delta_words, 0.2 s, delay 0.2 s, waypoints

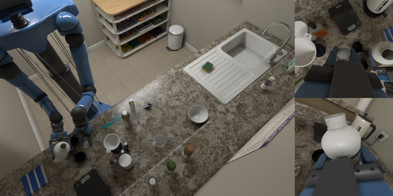R -600 1056 249, 27 26 -93, -75 -55 -37, 89. L -415 990 279, 0 85 -52, -100 0 1, 41. Base. Camera 1215, -4 86 52, 100 4 0

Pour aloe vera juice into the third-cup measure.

R left 39 down 25 away 91 tipaway 3 cw 19 tipleft 7 close 6 L left 42 down 84 away 45 tipaway 0 close 5 B500500500
